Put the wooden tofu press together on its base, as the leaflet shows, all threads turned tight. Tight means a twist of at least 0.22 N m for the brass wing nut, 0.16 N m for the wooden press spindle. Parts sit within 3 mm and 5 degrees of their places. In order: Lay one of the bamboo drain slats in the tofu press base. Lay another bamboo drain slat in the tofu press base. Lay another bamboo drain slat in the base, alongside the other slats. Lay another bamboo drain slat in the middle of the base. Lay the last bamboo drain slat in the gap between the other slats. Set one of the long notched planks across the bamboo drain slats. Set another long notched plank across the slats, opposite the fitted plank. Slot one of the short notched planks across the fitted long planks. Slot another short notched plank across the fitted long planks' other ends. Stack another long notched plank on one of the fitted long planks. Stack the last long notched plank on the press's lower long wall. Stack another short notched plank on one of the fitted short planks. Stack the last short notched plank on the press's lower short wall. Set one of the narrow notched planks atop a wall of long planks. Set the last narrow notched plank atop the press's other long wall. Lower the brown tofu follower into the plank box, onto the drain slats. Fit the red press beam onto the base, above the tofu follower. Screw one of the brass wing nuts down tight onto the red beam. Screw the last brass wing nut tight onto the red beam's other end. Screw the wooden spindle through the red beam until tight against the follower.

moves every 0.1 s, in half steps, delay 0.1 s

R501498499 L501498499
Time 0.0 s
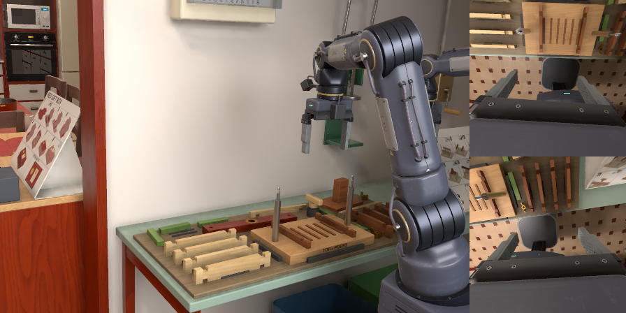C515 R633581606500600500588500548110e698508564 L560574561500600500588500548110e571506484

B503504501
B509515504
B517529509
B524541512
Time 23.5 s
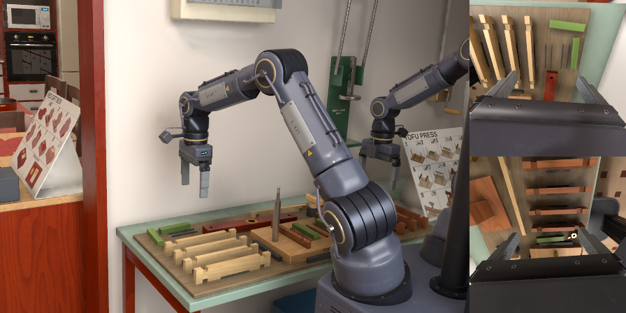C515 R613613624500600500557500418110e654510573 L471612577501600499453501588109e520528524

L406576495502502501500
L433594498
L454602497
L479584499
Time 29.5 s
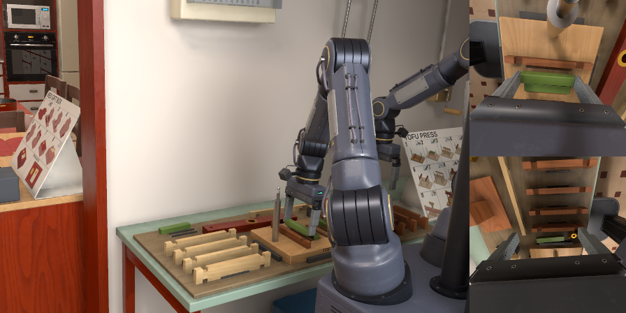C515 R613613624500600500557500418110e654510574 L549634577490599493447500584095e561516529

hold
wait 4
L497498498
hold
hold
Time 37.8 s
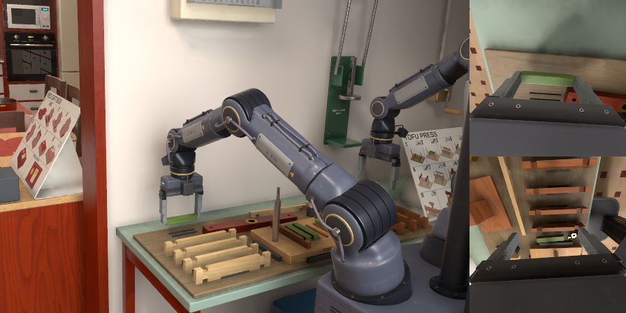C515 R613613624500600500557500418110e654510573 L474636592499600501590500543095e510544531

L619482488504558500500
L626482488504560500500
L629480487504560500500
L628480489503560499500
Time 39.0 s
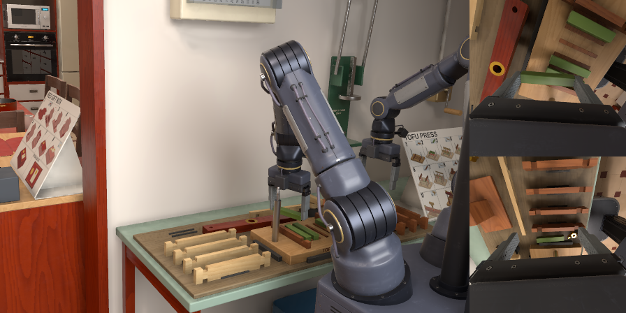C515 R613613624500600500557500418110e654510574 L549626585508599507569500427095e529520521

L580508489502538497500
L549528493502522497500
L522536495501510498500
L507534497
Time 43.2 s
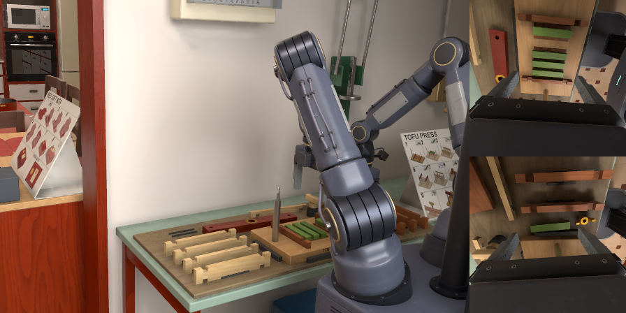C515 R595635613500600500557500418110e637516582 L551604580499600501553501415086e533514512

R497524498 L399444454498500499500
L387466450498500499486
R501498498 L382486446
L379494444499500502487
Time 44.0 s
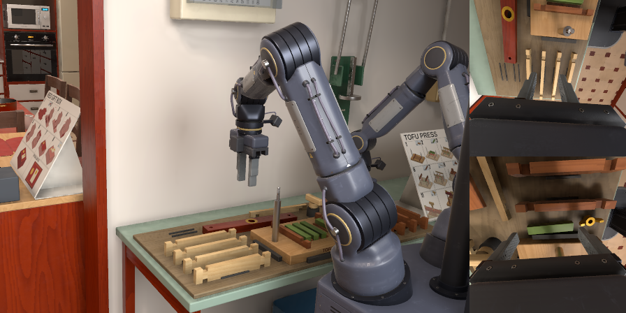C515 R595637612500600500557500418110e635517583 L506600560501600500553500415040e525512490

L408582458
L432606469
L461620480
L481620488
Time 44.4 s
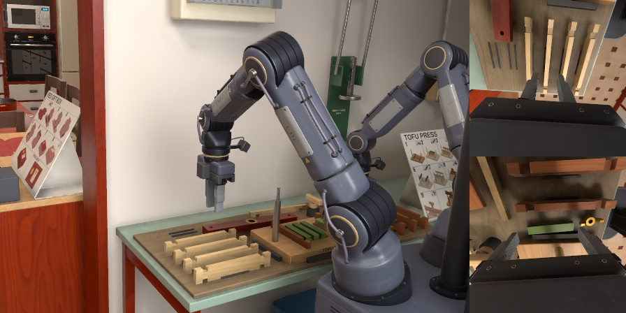C515 R595637613500600500557500418110e635517583 L490621553501600500553499415033e517518494

L497590498
L503558499
L503526499
L503508499
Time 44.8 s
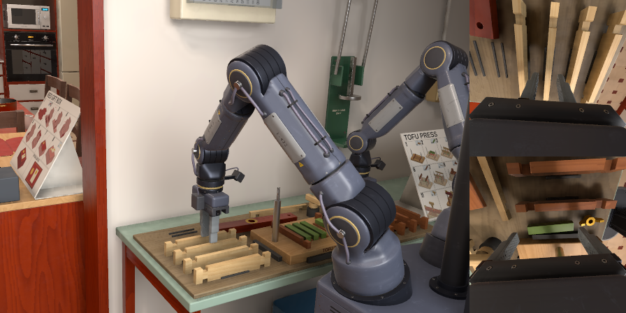C515 R595637613500600500557500418110e635517583 L489635553501600500553500415033e512523500

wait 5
L503498499
hold
hold
hold
R503516499500498500500
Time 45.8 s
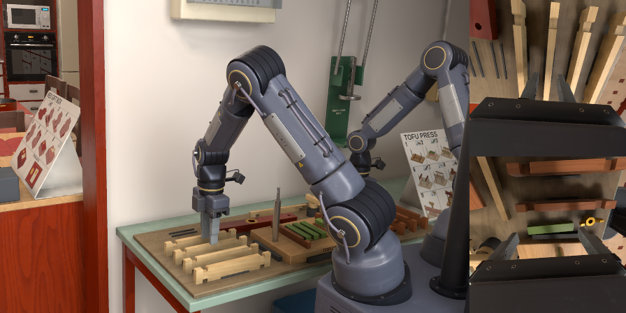C515 R595637613500600500557500418110e635517583 L490635553500600500553500415033e512523500

R503534499
R503540499500498500500
R502532497
R502522497502500501470
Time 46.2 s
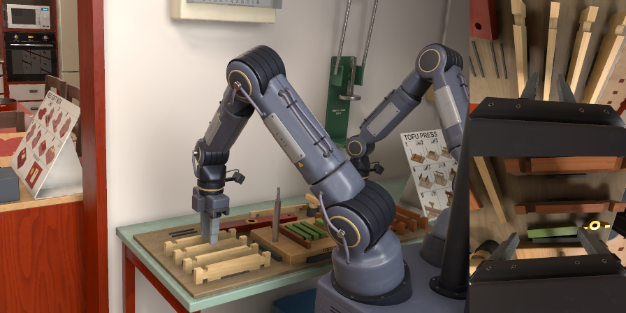C515 R595643613500600500559499419110e632521586 L489635553500600500553500415033e512523500

hold
hold
hold
hold
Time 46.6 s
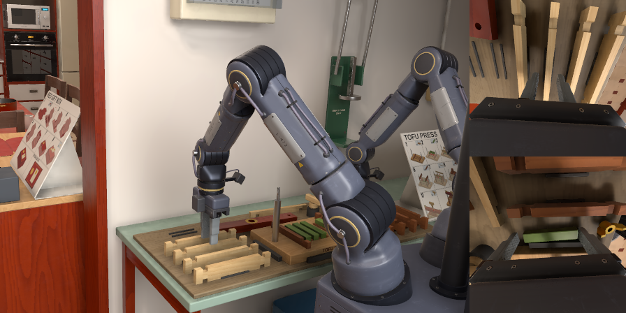C515 R595645612500600500558500419096e631521586 L490635553500600500553500415033e512523500

hold
hold
hold
R501476498
R501450498
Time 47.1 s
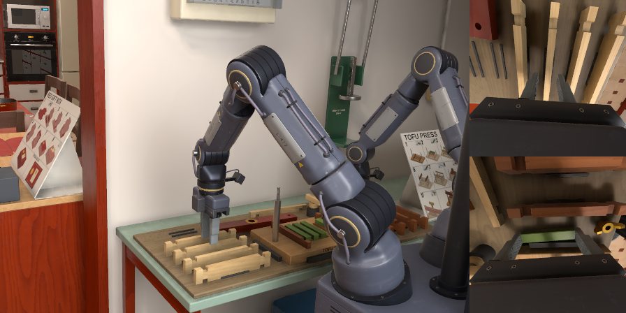C515 R595643612500600500558500419095e632520586 L490635553500600500553500415033e512523500

R501416498e546466468
R501394498e557462458
R501380498
R499374497
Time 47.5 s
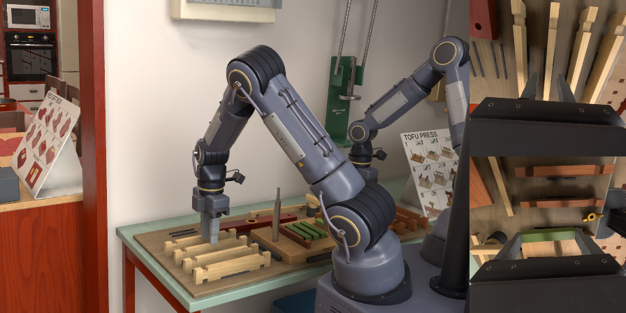C515 R595623612500600500558501419095e643512577 L490635553500600500553500415033e512523500

R496372495
R488376490
R469382473496502502500
R449402453495504504500
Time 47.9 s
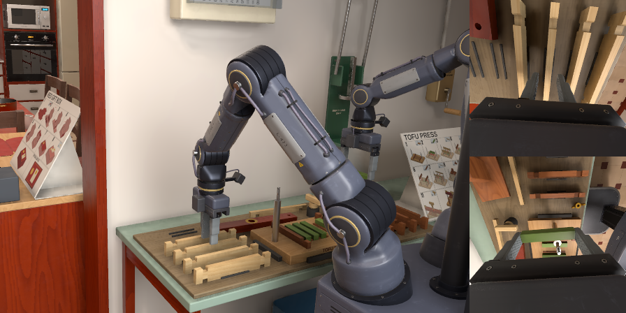C515 R592597610499600500558500419095e651508568 L490635553500600500553500415033e512523500

R426452434493504507500
R408504420495504508500
R410554421495506508500
R426584434495506508500
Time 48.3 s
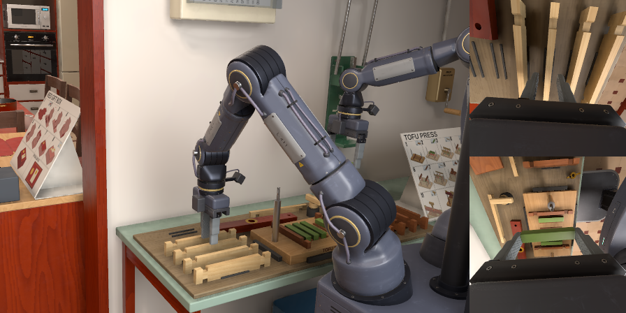C515 R575596595494600496555500417095e645507567 L490635553500600500553500415033e512523500

R449606453495504508500
R467620467
R483622482
R494616491
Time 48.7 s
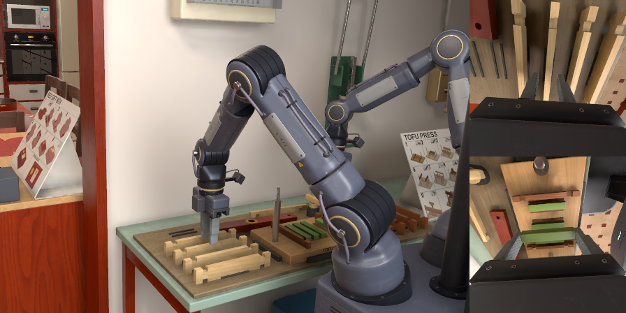C515 R567619588491599494554499416095e631512572 L490635553500600500553500415033e512523500

R499590497e455532533
R503558499e471524527
R502532501e483514515
R503520499499500502500e488508507
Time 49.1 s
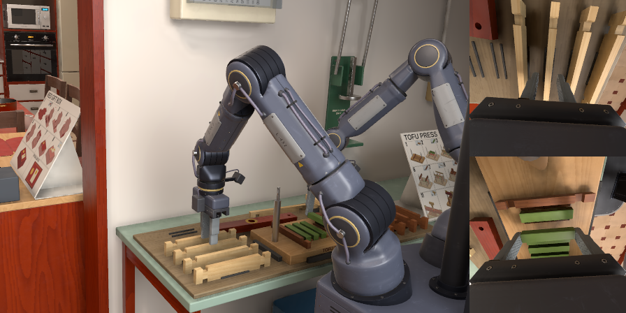C515 R566633588491599494554500416095e623517577 L490635553500600500553500415033e512522500

Re495506504
hold
hold
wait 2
R503500499
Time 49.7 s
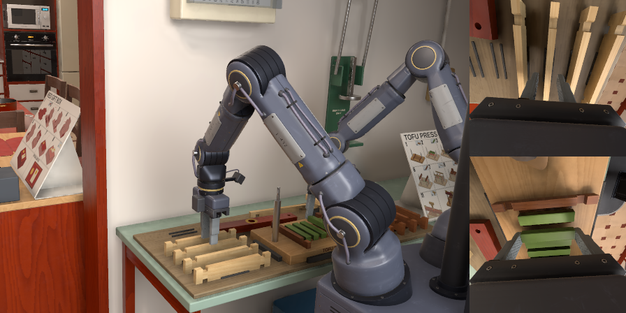C515 R566634588490599493554500416095e623517577 L490635553500600500553500415033e512523500

R504500500
hold
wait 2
R501500498
R503506499500502500500
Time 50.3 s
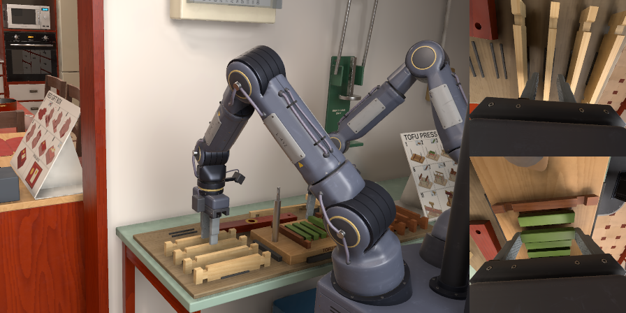C515 R567635588490599493554500416095e623517577 L490635553500600500553500415033e512523500

R502510501
R502512501
R502508501
R504504500
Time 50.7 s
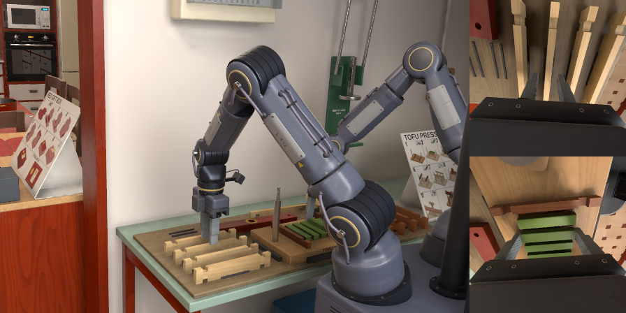C515 R567637588490599493553499415095e621518578 L490635553500600500553500415033e512523500

R507502500503500495500
R506502499506500490500
R504504500509500487500
R503504499509500487500
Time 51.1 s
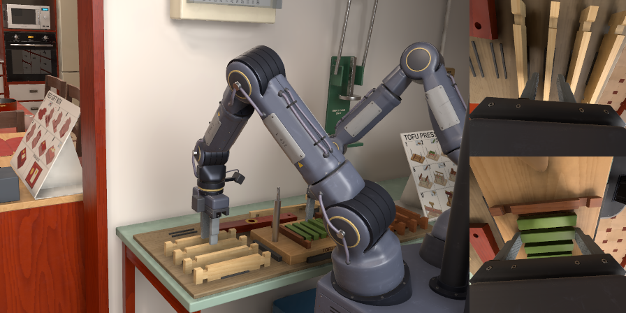C515 R567637588495600497553500415095e618518576 L489635553500600500553500415033e512523500

R503502499508500488511
hold
hold
hold
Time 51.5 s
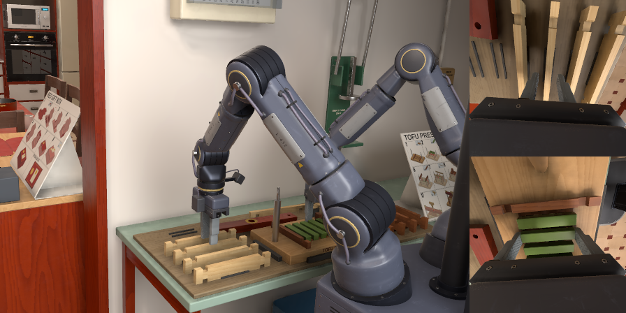C515 R567638588501600500553500415106e615519573 L489635553500600500553500415033e512523500

hold
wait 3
R503478499 L504510498
R503452499500500500497 L504522498
R506418502499494502500 L504528498
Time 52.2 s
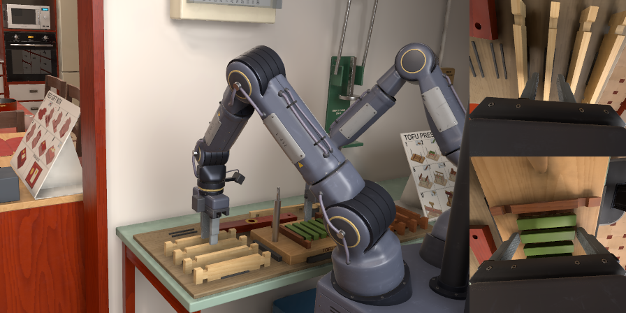C515 R567635588500600500553500415106e618517572 L490636553500600500553500415033e511524501

R515398507498484503500 L501524498502500501467
R539396525493458507486 L504516498
R562412540488432511470
R580424549483412513500 L502498501
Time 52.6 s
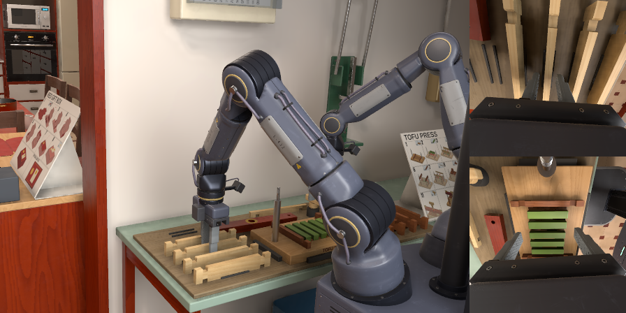C515 R572615591497600497570500428082e637511572 L490641553500600501553500415016e510525502

R585430549481408511482
R588430551477404509500
R588434551476406504483
R591438551475406498500
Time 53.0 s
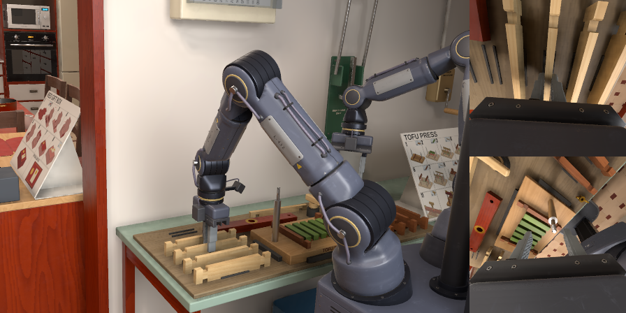C515 R591599603498597478600500494043e652511575 L490641553500600501553500415011e510525502

R593450552476406497489
R579490543480420494500
R559540533485440493500
R533598519493466493500
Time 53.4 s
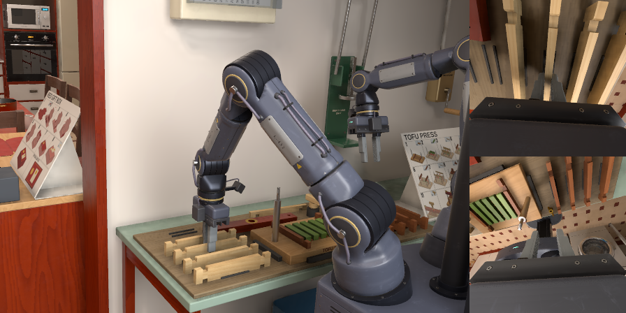C515 R606595612515594469590501544032e652515581 L490641553500600501553500415011e510525502

R515638507e475540558
R504648500
R501638498
R501598498502500501500
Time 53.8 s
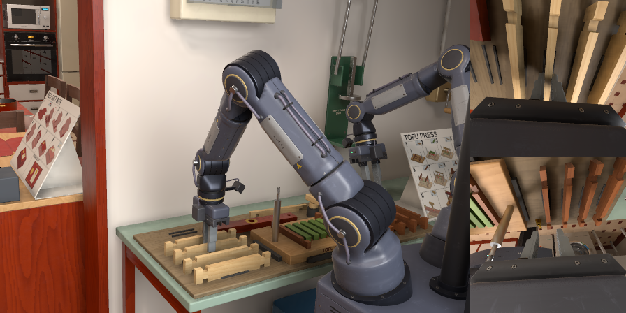C515 R609625614520592468585500553032e646524593 L490641553500600501553500415011e510525502

R501564498
R501530498
R501510498
hold
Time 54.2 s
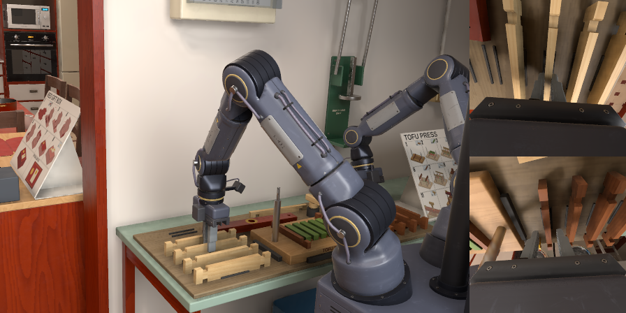C515 R609634613520593468585500553032e644527596 L490641553500600501553500415011e510525502

hold
L503478499
L504456500
L513424506
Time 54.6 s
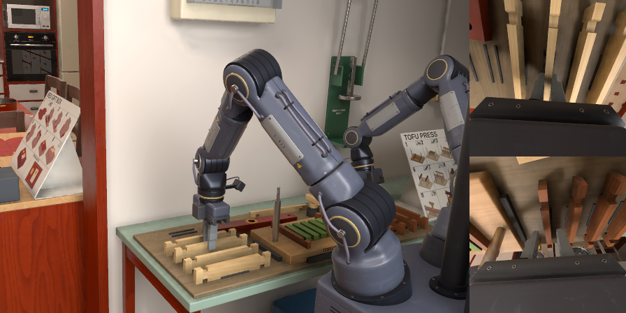C515 R609634614520593468585500553032e644527596 L490637553500600501553501415011e511523500

L525404513
L549406531
L573422549
L592454561
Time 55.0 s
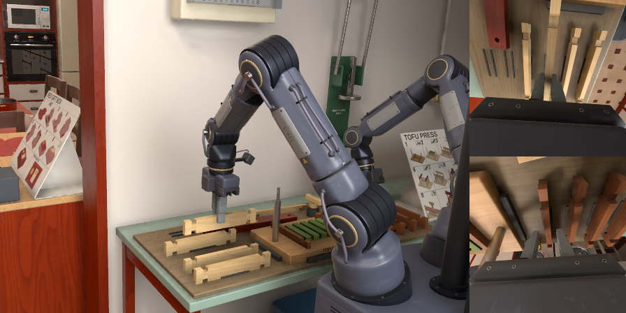C515 R609634613520593468585500553032e644527596 L499619559500600501553501415011e519516497

L604478568
L609496572
L609500572
L607502570
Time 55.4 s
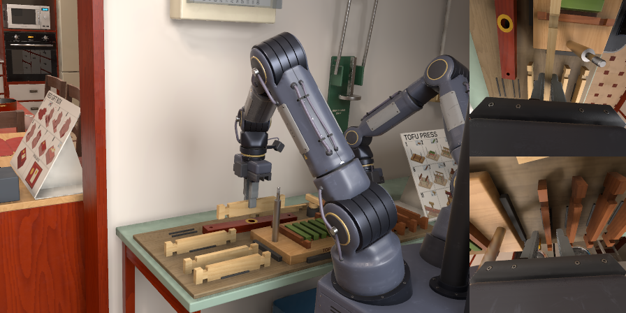C515 R609634614520593468585500553032e644527596 L523617576500600500553500415011e524517507

L605502569
L609502572500500500500
L603504568
L590518560
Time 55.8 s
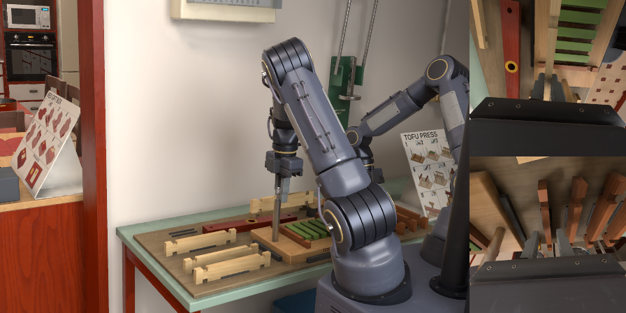C515 R609634614520593468585500553032e644527596 L542617589500600500553500415011e531520522

L570536547
L539540525
L516536508
L501524498
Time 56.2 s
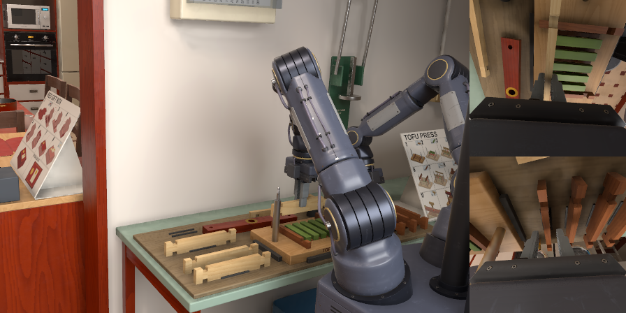C515 R609634614520593468585500553032e644527596 L552625596500600500553500415011e535524531

L498516496
L499508497
hold
hold
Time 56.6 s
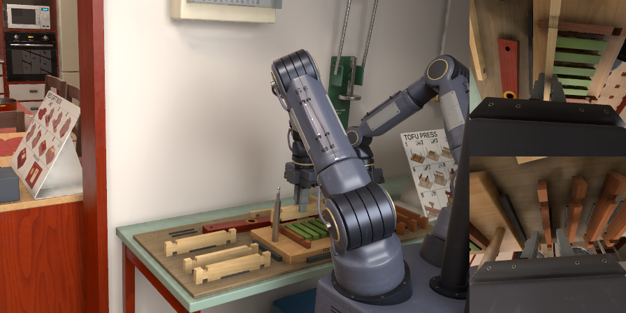C515 R609634614520593468585500553032e644527596 L552627596500600500553500415011e535525532

hold
hold
L499498497
L498498496
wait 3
L499502497501498498500
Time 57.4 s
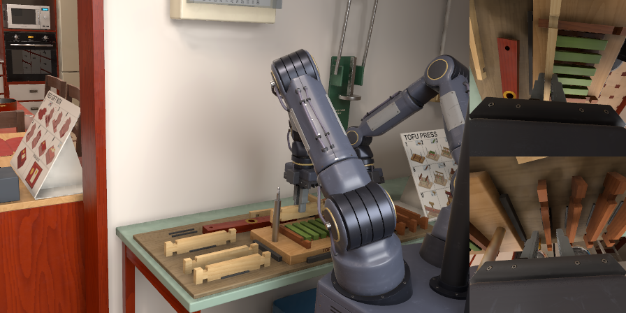C515 R609634614520593468585500553032e644527596 L552627595500600500553500415011e534525532

L499506497
L498508496
L499510497
L499510497
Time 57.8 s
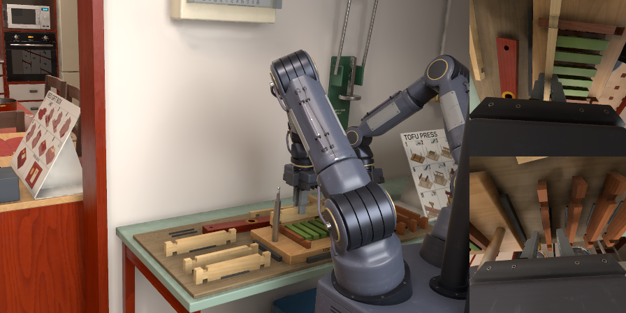C515 R609634614520593468585500553032e644527596 L552629595501600500554500416011e534526533

L501510498
L498508499
L498508499
L499508497
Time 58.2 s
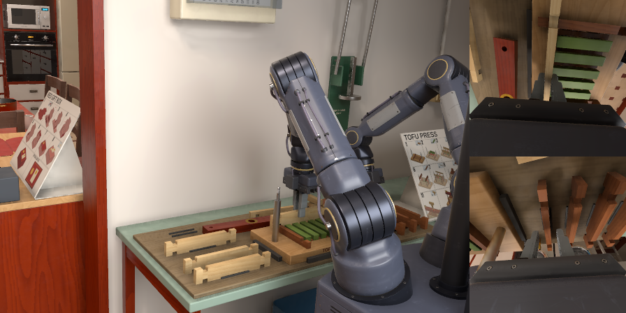C515 R609634614520593468585500553032e644527596 L552632595501600501554500416011e534527534

L499510497
L499510497
L498510499502500501500
L498508499502500501511
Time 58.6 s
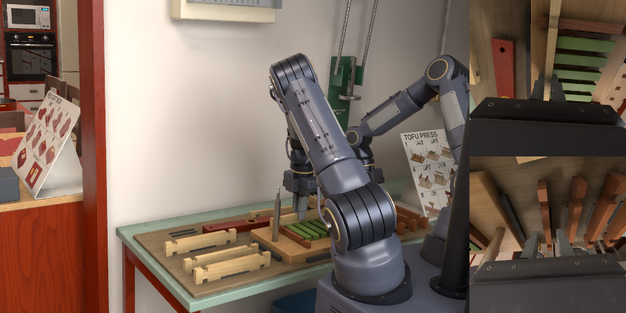C515 R609634614520593468585500553032e644527596 L552634595501600501553500415011e534527535

hold
hold
hold
hold
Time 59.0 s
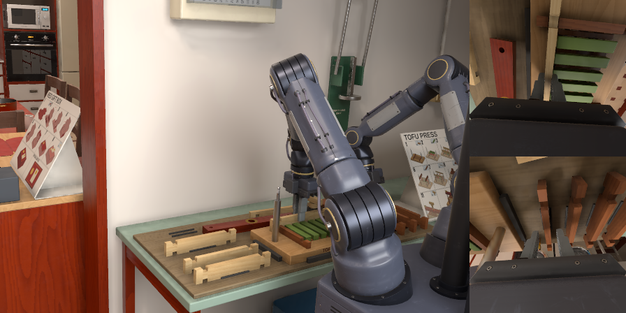C515 R609634614520593468585500553032e644527596 L551634595500600501553501415022e534528535

hold
hold
hold
L501478498
L499454497
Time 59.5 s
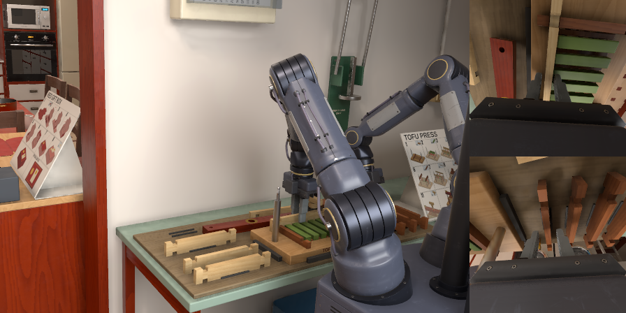C515 R609634614520593468585500553032e644527596 L551632595500600501554501416022e534527534

L498422496
L494396494
L486382484
L472386470500500500503
